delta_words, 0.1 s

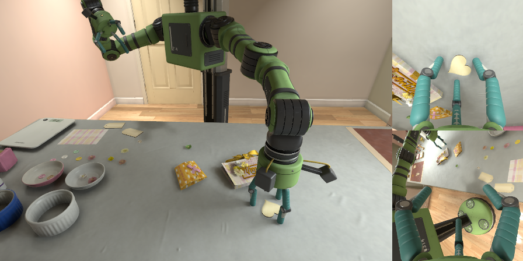R -299 110 851, 53 63 -58, -83 22 -51, 102. L 157 402 334, 0 100 0, 25 0 -97, 66. Camera 412, -2 50 86, 100 4 0

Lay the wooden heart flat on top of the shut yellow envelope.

R right 0 L up 1 close 39
